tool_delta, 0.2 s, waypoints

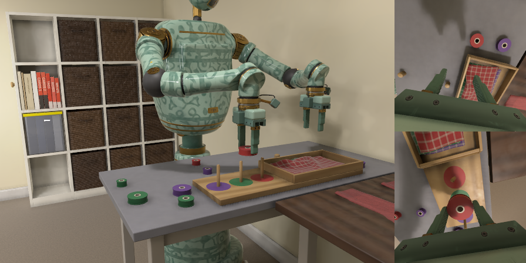R 150 245 967, -1 100 0, 43 0 -90, 57. L 444 236 1238, -1 100 0, 44 0 -90, 62. Base. Camera 1155, 0 20 98, 100 2 0

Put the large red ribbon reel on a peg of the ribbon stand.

R531498503500500500494 L500500500500500500500 B500500500
